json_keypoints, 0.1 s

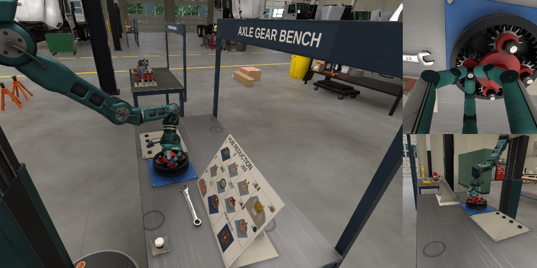R 491 176 93, 4 1 -100, 36 93 3, 13, tips 0 -14 151, 14 8 151, -12 7 151. Base. Camera 381 -666 708, 26 84 -49, 96 -28 2
{"arm": {"points": [486.4, 174.6, 213.3, 485.2, 160.9, 93.0, 496.9, 191.4, 93.9], "thumb": [0.0, -13.9, 151.4], "index": [13.6, 7.9, 150.9], "middle": [-12.3, 7.1, 151.4]}, "base": [0.0, 0.0, 0.000]}

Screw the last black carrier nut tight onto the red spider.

{"arm": {"points": [486.8, 174.8, 213.3, 483.6, 169.8, 93.1, 499.0, 182.8, 93.8], "thumb": [0.0, 4.5, 140.4], "index": [-10.6, -5.7, 134.2], "middle": [11.3, -6.4, 134.3]}, "base": [-0.2, 0.0, 0.000]}
